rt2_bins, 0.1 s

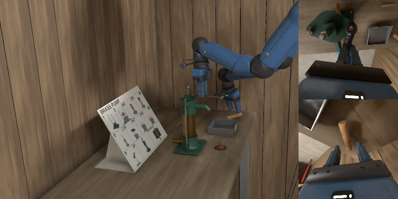R 462 -420 846, -20 -28 -94, 82 -57 -1, 52. L 547 -34 1037, -1 -3 -100, -26 -97 3, 13. Base. Camera 140 1584 1497, 37 -89 -27, -93 -37 -6

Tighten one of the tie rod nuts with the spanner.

0 128 128 128 128 128 128 115 128 128 128 128 128 128 255 128 128 128
